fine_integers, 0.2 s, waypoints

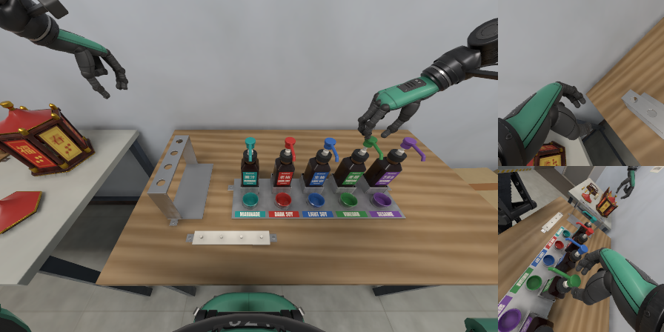R 494 -342 254, 0 1 -100, 4 100 1, 33, tips 15 23 124, 24 71 125, 6 71 125, -10 40 66, -22 39 59. L 585 366 333, 0 -1 -100, -98 21 0, 39, tips 15 -20 125, 24 -74 125, 6 -74 125, -10 -40 66, -21 -39 60. Base. Head 0 41. Camera 127 0 520, 68 0 -73, 0 -100 0
49354,-34164,25351,-669,-31366,-175,3279,1458,2294,12445,2402,7062,12538,623,7086,12535,-957,4029,6618,-2168,3940,5879,58476,36615,33302,19674,-24423,86,3924,1470,-1984,12454,2423,-7423,12509,649,-7392,12516,-990,-4010,6609,-2126,-3897,5958,0,0,0,-11,7225

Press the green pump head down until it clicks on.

49368,-34176,25500,-678,-31364,-160,2466,1458,2894,12445,2402,6462,12538,623,6486,12535,-958,4072,6612,-2067,3940,5948,58451,36679,33284,19635,-24440,67,3922,1484,-2040,12405,2420,-7502,12506,652,-7386,12519,-991,-4011,6619,-2075,-3886,5968,-20,17,0,-15,7224
